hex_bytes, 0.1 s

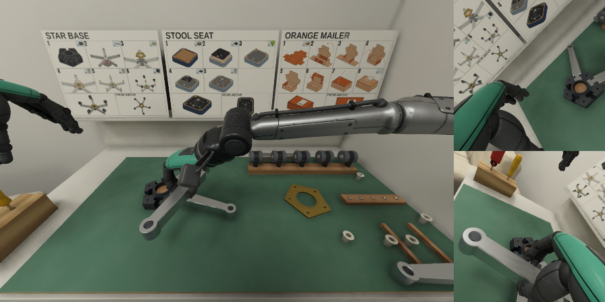R -110 284 261, -13 99 5, -90 -14 42, 25, tips 15 25 124, 24 65 125, 6 65 125, -10 42 56, -22 42 51. L -362 146 265, 1 100 0, -20 0 -98, 96, tips 15 12 123, 21 -106 124, 4 -106 125, -13 -107 122, -28 -104 102. Base. Head 0 20. Camera 431, 0 54 84, 100 0 0

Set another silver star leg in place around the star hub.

89C8B581F80683271AE4E800800800800800800800800800800800800800800800800800800800800800000800800800800800800800800800800800800800800800800800800800800
